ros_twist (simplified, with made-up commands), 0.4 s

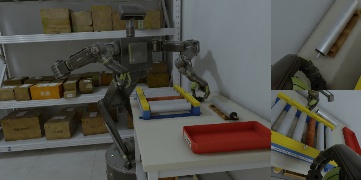R 363 -325 128, 1 0 -100, 76 66 1, 28, tips 15 23 124, 23 66 125, 6 67 125, -10 43 56, -22 42 51. L 579 45 25, 0 0 -100, -87 -49 -1, 28, tips 15 -24 124, 24 -67 126, 7 -67 125, -10 -43 56, -22 -42 51. Base. Camera 1213 -871 380, -77 58 -27, 61 79 -5

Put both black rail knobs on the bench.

right_twist: {linear: {x: 0.060, y: -0.091, z: -0.027}, angular: {x: 0.00, y: 0.01, z: -0.20}}
right_gripper: {position: 0.013}
right_thumb: {thumb_x: 0.000, thumb_y: 0.000, thumb_z: 0.000}
right_index: {index_x: 0.000, index_y: 0.000, index_z: 0.000}
right_middle: {middle_x: 0.000, middle_y: 0.000, middle_z: 0.000}
right_ring: {ring_x: 0.000, ring_y: 0.000, ring_z: 0.000}
right_little: {little_x: 0.000, little_y: 0.000, little_z: 0.000}
left_twist: {linear: {x: -0.001, y: 0.000, z: -0.010}, angular: {x: 0.00, y: 0.00, z: 0.00}}
left_gripper: {position: 0.013}
left_thumb: {thumb_x: 0.004, thumb_y: -0.001, thumb_z: 0.000}
left_index: {index_x: 0.000, index_y: 0.000, index_z: 0.000}
left_middle: {middle_x: 0.000, middle_y: 0.000, middle_z: 0.000}
left_ring: {ring_x: 0.000, ring_y: 0.000, ring_z: 0.000}
left_little: {little_x: 0.000, little_y: 0.000, little_z: 0.000}
cmd_vel: {linear: {x: 0.000, y: 0.000}, angular: {z: 0.000}}
